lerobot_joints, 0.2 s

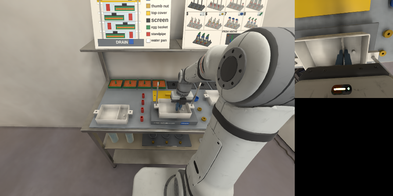R joints 3 7 122 0 52 -4, 452 -24 72, -1 0 -100, 1 -100 0, 4. Torso joints 386. Base. Head 1 43. Camera 7 152 572, 73 2 -68, 2 -100 0
{"j1.pos": 3.5, "j2.pos": 6.6, "j3.pos": 122.4, "j4.pos": -0.1, "j5.pos": 51.7, "j6.pos": -4.1, "grip.pos": 4, "t1.pos": 385.6, "forward.pos": 0.0, "left.pos": 0.0, "turn_left.pos": 0.0, "pan.pos": 1.4, "tilt.pos": 43.1}

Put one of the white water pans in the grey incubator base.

{"j1.pos": 3.5, "j2.pos": 6.7, "j3.pos": 122.4, "j4.pos": 0.1, "j5.pos": 51.5, "j6.pos": -4.2, "grip.pos": 0, "t1.pos": 385.6, "forward.pos": 0.0, "left.pos": 0.0, "turn_left.pos": 0.0, "pan.pos": 1.4, "tilt.pos": 43.1}
